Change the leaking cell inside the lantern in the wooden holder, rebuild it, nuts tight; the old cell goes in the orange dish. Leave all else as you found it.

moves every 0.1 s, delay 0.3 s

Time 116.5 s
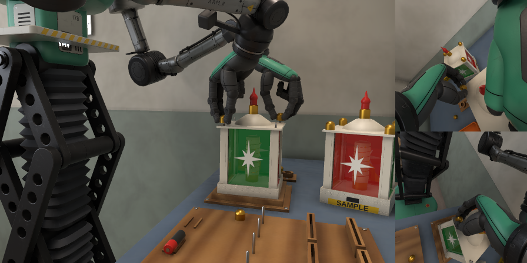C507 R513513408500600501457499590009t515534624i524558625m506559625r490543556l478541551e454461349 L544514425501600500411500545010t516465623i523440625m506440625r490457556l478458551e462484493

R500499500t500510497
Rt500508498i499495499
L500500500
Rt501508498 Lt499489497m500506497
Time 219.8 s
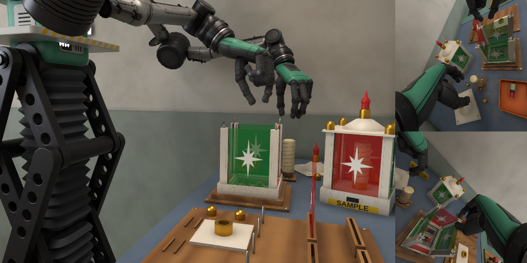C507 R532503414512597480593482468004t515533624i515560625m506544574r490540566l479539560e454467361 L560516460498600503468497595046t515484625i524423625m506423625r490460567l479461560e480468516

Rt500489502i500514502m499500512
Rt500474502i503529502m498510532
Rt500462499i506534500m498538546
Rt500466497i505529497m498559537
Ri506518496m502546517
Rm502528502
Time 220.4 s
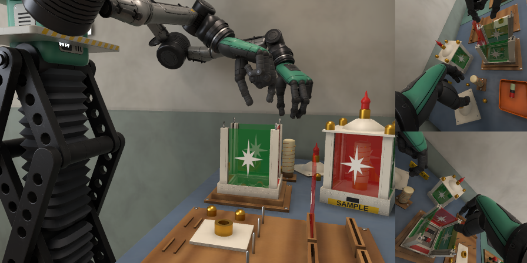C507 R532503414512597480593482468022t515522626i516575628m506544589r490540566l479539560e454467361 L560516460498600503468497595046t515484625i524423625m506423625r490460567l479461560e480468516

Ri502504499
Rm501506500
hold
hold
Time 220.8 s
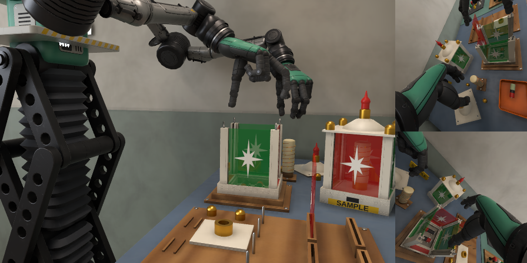C507 R532503414512597480593482468096t515489623i523604624m506601625r490540566l479539560e454467361 L560516460498600503468497595046t515484625i524423625m506423625r490460567l479461560e480468516

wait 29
R496500491t500507501i500493501m500496500 L497499491497497496500
R491500480t500513501i500487501m500491500 L494500482494493492500
R484500464t500515501i500485501m500488500 L491507475492491489500
R478500452t500512500i500487500m500488500 L491513475492491489500
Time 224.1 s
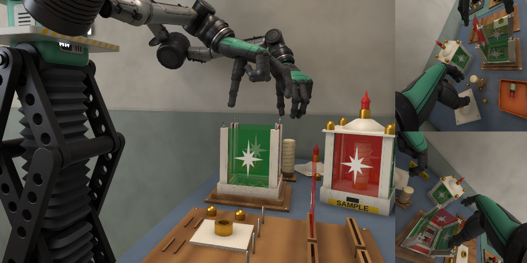C507 R532504414512597480593482468096t515488623i524606624m507607625r490540566l479539560e454467361 L560516460498600503468497595046t515484625i524423625m506423625r490460567l479461560e480468516

R476503445t500512500i500488500m500488500e469495451 L493516483495494492500
R476508445t500514500i500488500m500488500e466491451 L497514493
R478517448501499500500t500513500i500488500m500488500 L500509500
R480525451t500505500i500495500m500488500 L501504501
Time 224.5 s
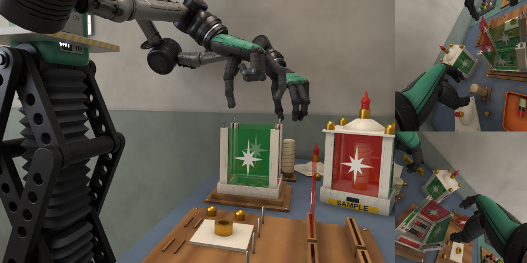C507 R526504402513597480593481468073t515504624i523590625m507594625r490540566l479539560e447467349 L557518452511599493458511590046t515484625i524423625m506423625r490460567l479461560e471473516

R481532453502499500500t500502500i500495500m500493500
R482535456502499500500t500502500m500495500
R484538461502499500500t500499500i500499500m500499500
R487539469502499500500t501504499i500498499m500497499r500500499l500500499e480492488
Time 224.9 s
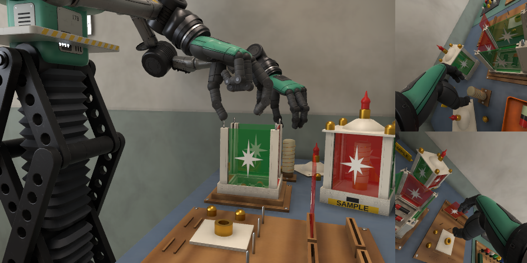C507 R516510380513597481593481469045t515518624i523576625m507579625r490540566l479539560e431464332 L557522450514599492456513589046t515484625i524423625m506423625r490460567l479461560e468475516

R492539481t500502500i500499500m500498500r500500499l500499500
R497536491t500504500i500498500
R499529499t500508499i500496500m500497500r500500498l500500498
R500520500t500499500i500501500m500500501r500500501l500501500 L500500500
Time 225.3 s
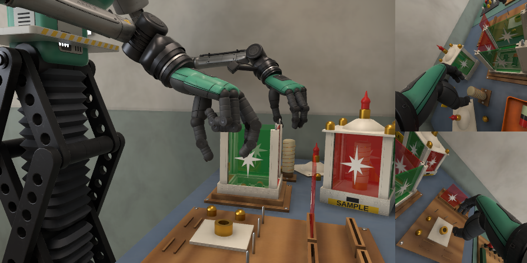C507 R509525365513598484594482470041t515519624i523574625m506575625r490540566l479539560e419460324 L557522450514599492456514589046t515484625i524423625m506423625r490460567l479461560e468475516

R500510501t500498500i500502500m500501500r500500501
Rm500501500l500500501
hold
R500499500
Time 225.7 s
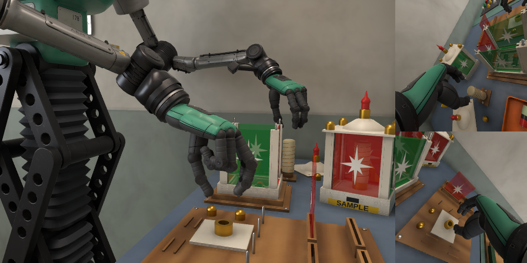C507 R509537362514598484594482470031t515525624i523571625m506572625r490540565l479539558e418462326 L557522450514599492456513589046t515484625i524423625m506423625r490460567l479461560e468475516

R500500500 L500501500
R500504499 L500505500
R500509498 L500510500
R501517498 L501518500499500501500
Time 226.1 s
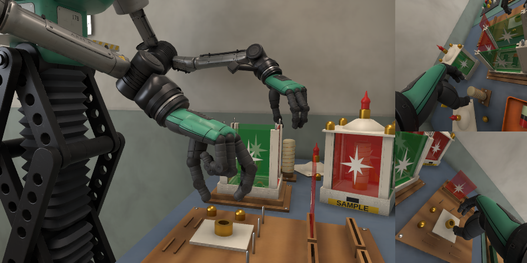C507 R509538362514598484594482470037t515521624i523573625m506573625r490540566l478539560e418463326 L557522450514599492456513589046t515484625i524423625m506423625r490460567l479461560e468475515

R501522497 L502524500
R501520498 L502523500
R500515499 L500517500
R499510500e504502503 L500511500
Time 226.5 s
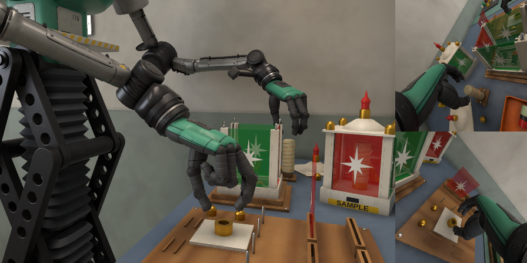C507 R509543362514598484594482470037t515521624i523573625m506573625r490540566l478539560e418464327 L557528450513599491456514589046t515484625i524423625m506423625r490460567l479461560e468475514

R499507500t500503500i500498500m500497500 L499507500t500497500i500503500m500503500
Rt500505500i500496500m500495500 L500503500t500495500i500505500m500505500
Ri500496500m500495500 L500501500t500495500
Rt501504500i500496500m500495500 Lt500495500i500505500m500505500
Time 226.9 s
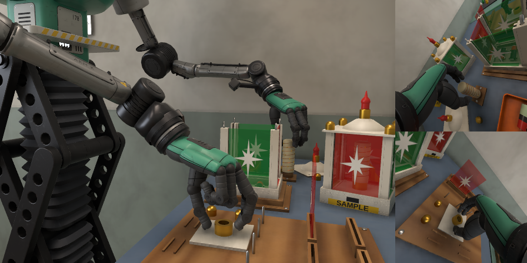C507 R509549361514598484594482470037t515521624i523573625m506573625r490540566l478539560e419466330 L557534450513599491456514589046t515484625i524423625m506423625r490460567l479461560e469476512

Rt500504500i500496500m500495500 Lt500495500i500505500m500505500
Ri500496500m500495500 Lt500496500i500505500m500505500
Rt500503500i500496500m499500500 Lt500495500i500505500m500505500
Rt500499500i500496500 Lt500495500i500505500m500505500
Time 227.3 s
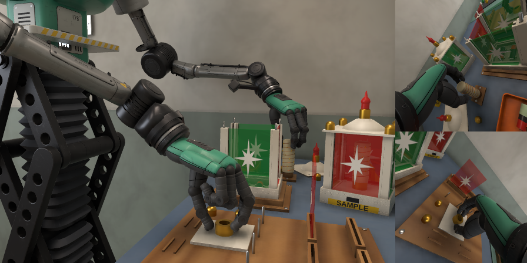C507 R509549361514598484594482470027t515526624i523568625m506567625r490540566l478539560e419466330 L557535450513599491456514589034t515478625i524429625m506429625r490460567l479461560e469476512

Rt501502500i500499500m500497499 Lt500495500i500505500m500505500
Rt501507498i500497499m500494498r500500498l501500499 Lt500497499i500501499m500501499r500500499
Rt501510498i499496499m500494498r500500497l501500497 Lt500491498i499503499m500502499r500500498l500500498
R500499500t501511497i499495498m500494498 Lt501485496i499505498m500505498r500500497
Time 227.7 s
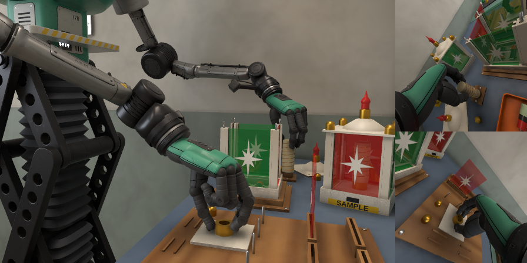C507 R509549361514598484594482470024t515527624i524565626m506566626r490540566l478539560e419466330 L557535450514599491456514589025t515474625i524434626m506434626r490460567l479461560e469476512

R500492500r500500497l501500497 L500498500t501485496i499507499m500506498r500500497l501500497
R500482500t501512497m500494498r500500497 L500495500t502485496i499508498m500508497r500500497
R501468500i499495499m500494498l500500498 L500490500r500500497l501499497
R501457499r500500497l500500498 L500486500r500500497
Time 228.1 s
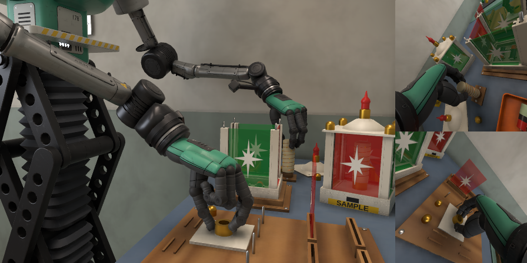C507 R509549361513598484594482470021t515529624i523565625m506564625r490540563l479539557e419466330 L557535450513599491456514589023t515472624i524434625m506434625r490460564l479461558e469476512

R501452500t501513497i499494499m500493498l500500498 L500477500r500500497l500500498
R501451501r500501497l500501498e500483485 L500468501r500500497l500500498
R502452505t501513496l500501498e504485488 L501462509503500504500
R504452510499500500500e509489494 L502462518506501509500r500499498l500499498
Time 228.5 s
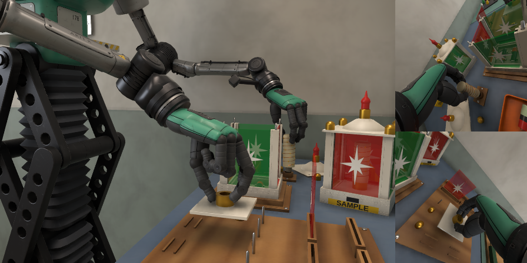C507 R509535361514598484594482470021t515529624i523565625m506564625r490540560l479539554e418463326 L557531450514599491456514589023t515472624i524434625m506435625r490460561l479460555e469476513

R509454523498501500500r499501499l500501499 L503471523507501512500
R515456537498502500500 L503483522506501511500
R518466549498502500500 L502494514504500508500m500507498r499499499l500499499
R520476555497502500500i500493498r500501499l500501499e545518538
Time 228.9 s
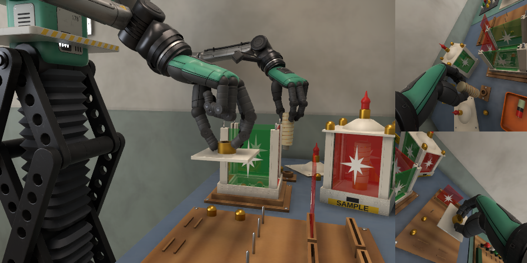C507 R510516364514598484594482470020t515529624i523565625m506563625r490541557l479540552e418457321 L558516455506600497456506590023t515473624i524434625m506435625r491459558l479460553e472472517

R519488554e542516541 L500499501
R517497550e535513540 Lr500499499
R514503546e527511539
R514504546500500499500e525509539
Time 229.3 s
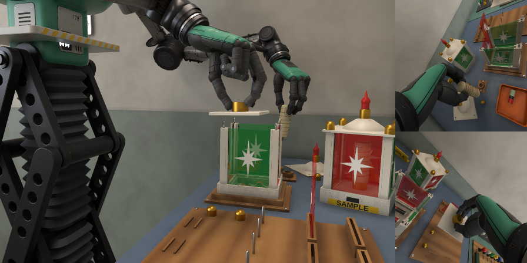C507 R518503384513597480593481468020t515529624i524565625m506563625r490542556l478542551e433462331 L558513460497600501456497590023t515473624i524434625m506435625r490458557l478459552e477468518

R514505546e522506540
R514506544e520504539
R511504535
R508503524
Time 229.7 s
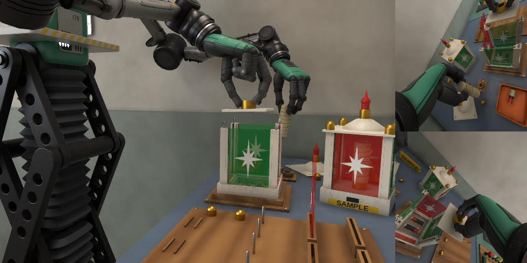C507 R524504403514597480593480468020t515529624i524564625m506563625r490542556l478542551e446467347 L558513460497600502456497590023t515473624i524434625m506435625r490458556l478459551e477468518

R503501512
hold
hold
hold
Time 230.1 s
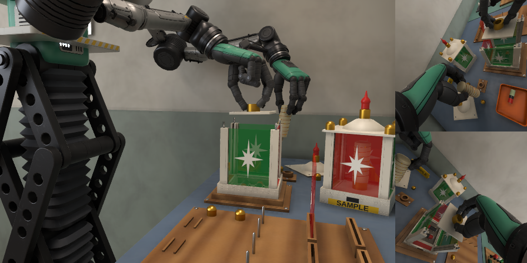C507 R529506416514597479593480468020t515529624i524564625m506563625r490542556l478542551e453468361 L558513460497600501456498590023t515473624i524434625m506435625r490458556l478459551e477468518

R500502499500498500500 L500500500
R500506499500496500500
R499515499500495500500
R499523498501496500500
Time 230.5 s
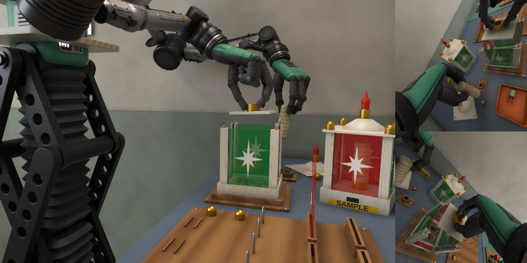C507 R529506416514597480593480468020t515529624i524564625m506563625r490542556l478542551e453468361 L558513460497600501456498590023t515473624i524434625m506435625r490458556l478459551e477468518

R499531499501497500500
R499536500e494505503
R499539501e496505507
R500540501e496506509
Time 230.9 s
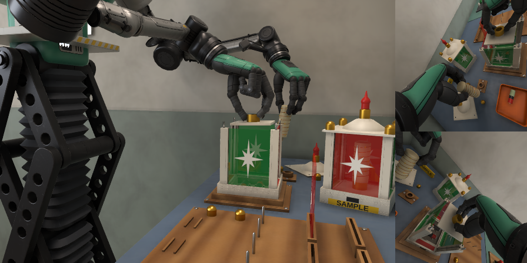C507 R529513415515597481594480473020t515529624i524564625m506563625r490542556l478542551e451469360 L558513460497600501456498590023t515473624i524434625m506435625r490458556l478459551e477468518

R499540501500500500500e495507511
R499537500e496506511
R499529500
R499520500
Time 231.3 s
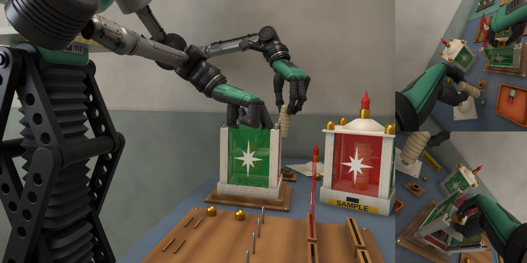C507 R529530415515597481595480474020t515529624i524564625m506563625r490542556l478542551e449471362 L558513460497600501456498590023t515473624i524434625m506435625r490458556l478459551e477468518

R500510500
hold
hold
hold
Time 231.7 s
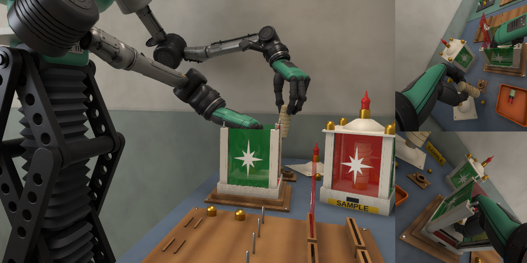C507 R529541415515597481595480474020t515529624i524564625m506563625r490542556l478542551e447473366 L558513460497600501456498590023t515473624i524434625m506435625r490458556l478459551e477468518

R500501498
R501503497
R501504498
R501504499
R500503500
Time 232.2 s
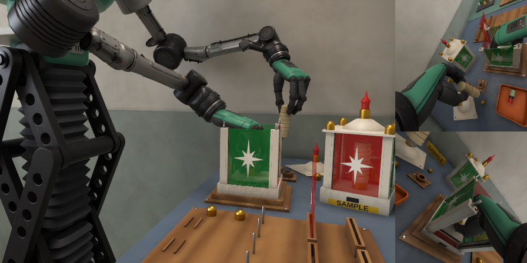C507 R529542415515597481595480474020t515529624i524564625m506563625r490542556l478542551e447473366 L558513460497600501456498590023t515473624i524434625m506435625r490458556l478459551e477468518

R500502500
R499501501
R499501502
R498500502
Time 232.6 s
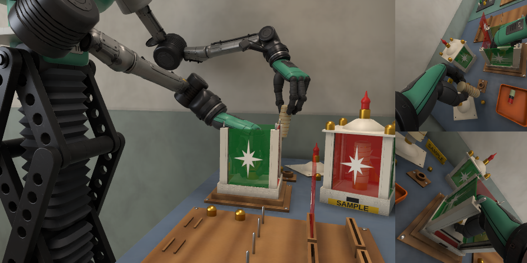C507 R529543415515597481595480474020t515529624i524564625m506563625r490542556l478542551e447474367 L558513460497600501456498590023t515473624i524434625m506435625r490458556l478459551e477468518

R498500502
R499500501
R499501501
R500502500
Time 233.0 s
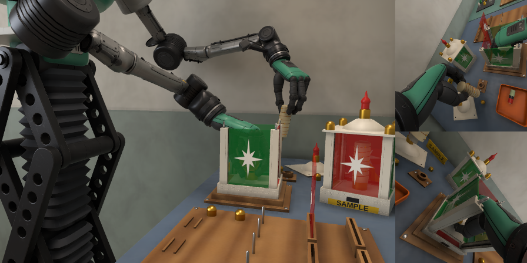C507 R529543415515597481595480474020t515529624i524564625m506563625r490542556l478542551e447474368 L558513460497600501456498590023t515473624i524434625m506435625r490458556l478459551e477468518

R500502500
R500501499
R500501499
hold
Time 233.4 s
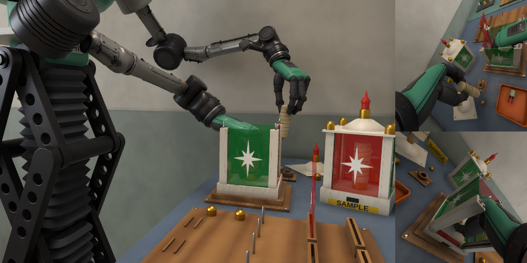C507 R529544416515597481595480474020t515529624i524565625m506563625r490542556l478542551e447474368 L558513460497600501456498590023t515473624i524434625m506435625r490458556l478459551e477468518

R500500500
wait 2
Rt500506499i499497499m500496499
Rt500501500i500500501m500499500
Rt500499500i500501500m500501500
R500500500499501500500t500499500i500501500m500502500
R500498500t500498499i500502499m500502499
R500496500500502500500t500497500i500503500m500503500
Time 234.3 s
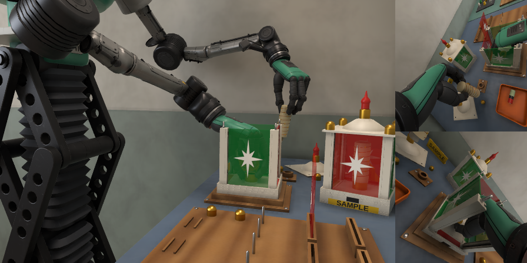C507 R529545415515597481595480474021t515529624i524565626m506564626r490542556l478542551e447474368 L558513460497600501456498590023t515473624i524434625m506435625r490458556l478459551e477468518

R501492500500504499500t500495500i500504500m500506500r500500503l500499503
R501486500500505499500t500497501m500505500r500499504
R501474501500504500500r500497505l501498506
R500462500r500499505l500499503e506494489
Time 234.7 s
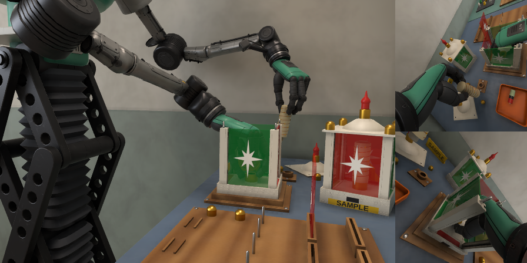C507 R529544415515597480594480473026t515526623i524568625m506567625r490542556l478542551e447474368 L558513460497600501456498590023t515473624i524434625m506435625r490458556l478459551e477468518

R500454500500501500500r500500504l500500503e507492486
R500452499i499500500r500501503l500500502e507492487
R500452500t500499500r500500502e507492490
R500454499r500500502e508492491
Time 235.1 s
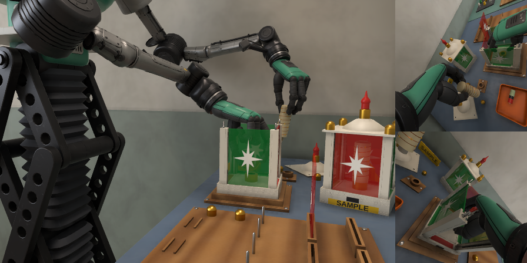C507 R529534416514597480593480468033t515523624i524571625m507571626r490540562l478540556e448473367 L558513460497600501456498590023t515473624i524434625m506435625r490458556l478459551e477468518

R499463500m500499500l501500501
R500474500r500500501
R500487500
Rl500499501
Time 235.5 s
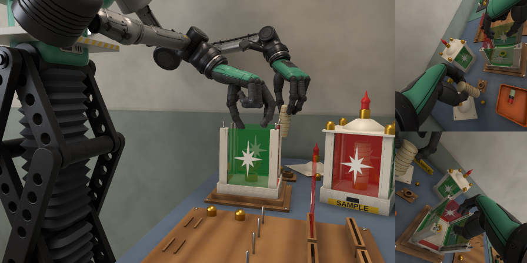C507 R529515416514597480592480468034t515523624i523571625m507572626r490540565l478540558e451470362 L558513460497600501456498590023t515473624i524434625m506435625r490458556l478459551e477468518

hold
hold
R499498490 L493492496500500499500
R499495478 L486482492499500497500
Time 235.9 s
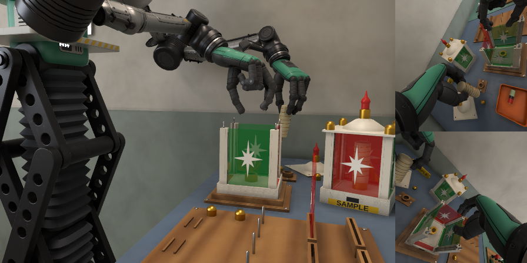C507 R529508416514597480592480467033t515522624i523571625m506571625r490540566l479539559e452469361 L558513460497600501456498590023t515473624i524434625m506435625r490458556l478459551e477469518

R498492460 L475469486497500495500
R497490447t500502500i500498500m500498500e484491457 L466460481496500493500
R501490439501500501500t500505499m500497499e481487453 L461455476496500493500e478502511
R507492439503500501500t500502500m500499500e481485456 L462457471496500493500
R516497441505499503500 L467469460497500496500
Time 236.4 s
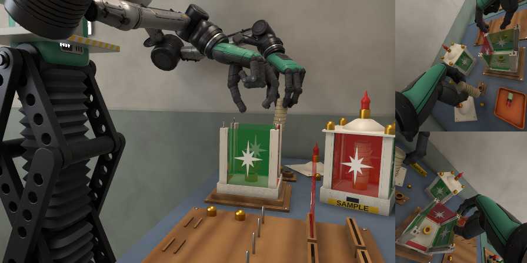C507 R528506408514597480592480468033t515522624i523571625m507571625r490540566l478539560e450468355 L553507457501600499456501590023t515473624i524434625m506435625r490458556l478459551e473469522

R524501442507499504500 L473482450498500498500
R530507444509499505500 L479493442
R531513449509499505500 L482502441499500500500t503486496m499508497r500499499
R523521464507499503500 L486516449
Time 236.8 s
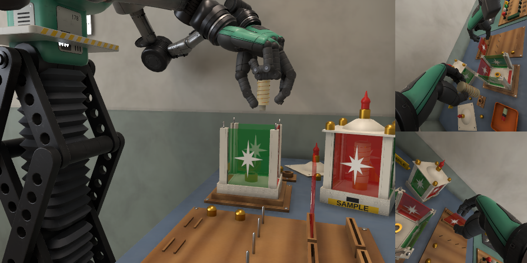C507 R530503383512598483593483467029t515525624i523569625m507569625r490540566l478539560e442463337 L538490445511599494456510589023t515473624i524434625m506435625r490458556l478459551e467470524

R513527479504500501500 L489530462
R504532493e500505505 L493540479
R501532500500500500500 L496545492
R499529502 L499547500t500485496m500506497e483507499
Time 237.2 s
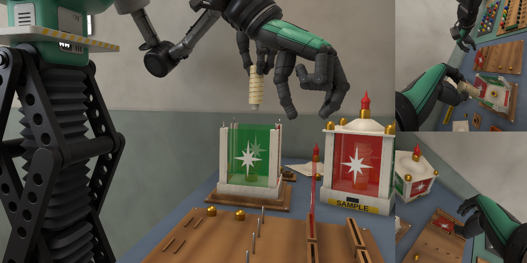C507 R541508363506600495594493467029t515525624i523569625m507569625r490540566l478539560e440458332 L530491422511599493456511589023t517473624i524434625m506436625r490457556l478458551e471476511

R499524502 L501545501
R499519500 L501536500
R500513500t500503500i500497500m500497500 L500524500
R500509500t500505500i500495500m500495500 L500512500
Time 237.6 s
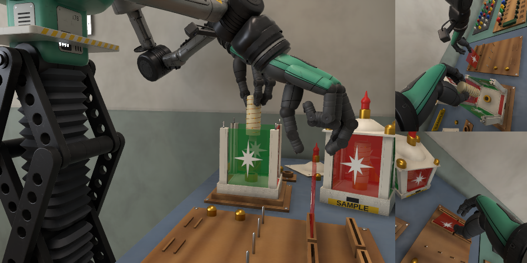C507 R542521362506600497594494467029t515525624i523569625m507569625r490540566l478539560e440461334 L528508417511599493456511589022t517473624i524434625m505436625r490457556l478459551e465479508

R500506501i500495500m500495500
Rt500505500i500495500m500494500
Rt500504500i500495500m500494500
Rt500504500i500495500m500494500 Lt499485496
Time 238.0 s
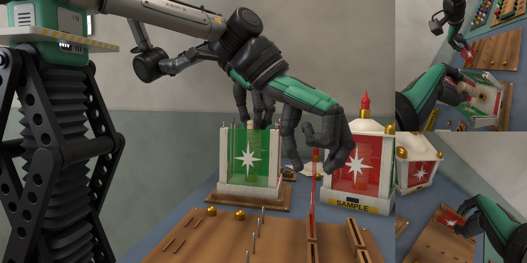C507 R542527361506600497594493467024t515527624i523566626m507567626r490540566l478539560e440463336 L528520416511599493456511589022t516473624i524434625m505436625r490457556l478459551e463480508

Rt500504500i500494500m500494500
Rt500505500i500494500m500494500
Rt500505500i500494500m500494500
Rt500505500i500494500m500495500
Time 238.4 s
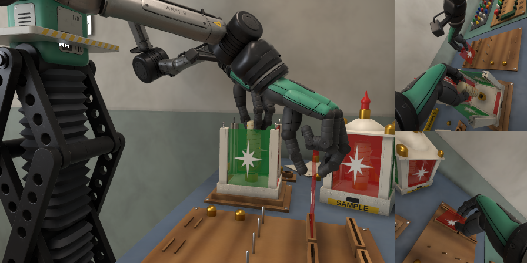C507 R542528362506600496594493467012t515532624i523560626m507559626r490540566l478539560e440463336 L529520416511599493456511589022t516473624i524434625m505436625r490457556l478459551e463480508

Rt500505500
Rt500504499i500498499m500497499
Rt501509497i499496498m499495497r500500498l501500498
Rt501514494i498494496m499493495r500500497
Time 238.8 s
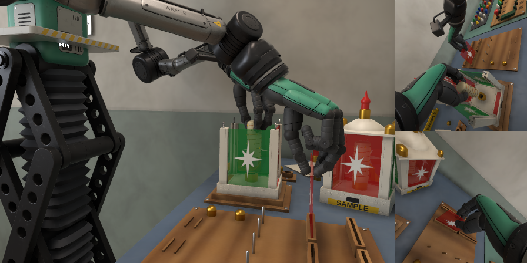C507 R542528362506600496594493467001t515537625i524553626m507553626r490540566l478539560e440463336 L529520416511599493456511589022t515473624i524435625m505435625r490457556l478459551e463480508

Rt501514494l501500497
Rt501515494i498492497m499492496r500500497 L499500500
Rr500500497l501500497 L498501502499500499500
Rt502514495r500500497 L496502503
